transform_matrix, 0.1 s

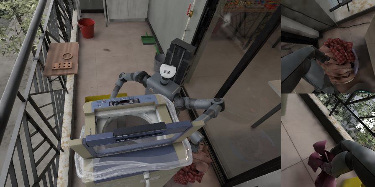R 492 -468 113, 1 0 -100, 98 -21 1, 0, tips 26 42 122, 25 61 126, 6 53 118, -13 46 114. L 326 450 577, -28 -51 -81, -2 -84 54, 90, tips 17 8 123, 28 -97 126, 6 -101 125, -17 -101 121. Base. Camera 999 416 1770, -52 -36 -77, -65 76 9
right matrix: 0.206 0.979 0.008 0.492 0.979 -0.206 -0.004 -0.468 -0.002 0.009 -1.000 0.113; gripper: 0.000; thumb: 0.026 0.042 0.122; index: 0.025 0.061 0.126; middle: 0.006 0.053 0.118; ring: -0.013 0.046 0.114
left matrix: 0.960 -0.019 -0.278 0.326 -0.165 -0.844 -0.510 0.450 -0.225 0.536 -0.814 0.577; gripper: 0.090; thumb: 0.017 0.008 0.123; index: 0.028 -0.097 0.126; middle: 0.006 -0.101 0.125; ring: -0.017 -0.101 0.121
base: 0.000 0.000 0.000

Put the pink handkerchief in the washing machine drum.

right matrix: 0.188 0.982 -0.012 0.490 0.982 -0.189 -0.023 -0.468 -0.025 -0.007 -1.000 0.158; thumb: 0.026 0.049 0.120; index: 0.024 0.055 0.125; middle: 0.006 0.047 0.115
left matrix: 0.960 -0.019 -0.278 0.325 -0.165 -0.844 -0.510 0.450 -0.225 0.536 -0.814 0.578; thumb: 0.017 0.008 0.124; index: 0.029 -0.101 0.125; ring: -0.018 -0.101 0.121
